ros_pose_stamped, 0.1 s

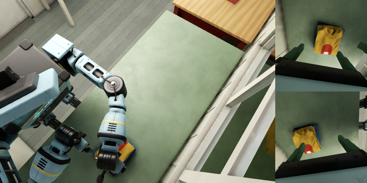R 371 -38 231, 2 0 -100, -100 8 -2, 110. L 552 -8 232, -4 2 -100, -100 8 4, 110. Base. Camera 676 57 1180, -24 28 -93, 81 59 -3
right_pose: {position: {x: 0.3706, y: -0.0381, z: 0.2309}, orientation: {x: -0.677, y: 0.736, z: -0.008, w: 0.006}}
right_gripper: {position: 0.1097}
left_pose: {position: {x: 0.5521, y: -0.0077, z: 0.2322}, orientation: {x: 0.677, y: -0.736, z: -0.022, w: 0.006}}
left_gripper: {position: 0.1100}
base: {forward: 0.0000, left: 0.0000, turn_left: 0.000}

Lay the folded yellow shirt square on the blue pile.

right_pose: {position: {x: 0.3633, y: -0.0418, z: 0.2407}, orientation: {x: -0.677, y: 0.736, z: -0.008, w: 0.006}}
left_pose: {position: {x: 0.5329, y: 0.0097, z: 0.2448}, orientation: {x: 0.677, y: -0.736, z: -0.024, w: 0.008}}
base: {forward: 0.0001, left: -0.0002, turn_left: 0.000}
